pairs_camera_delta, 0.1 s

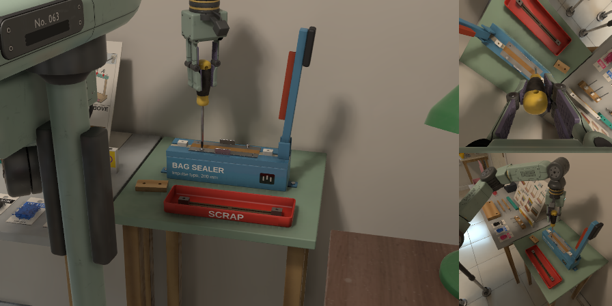R -55 -160 1309, -3 91 41, -86 19 -47, 30. Base. Camera 642, 3 -91 -41

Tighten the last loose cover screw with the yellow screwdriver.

position x=+5 y=-11 z=-4 rotation rx=+0.4 ry=-9.9 rz=-4.5 grip=-30 | base forward=+0 left=+0 turn_left=+0.0
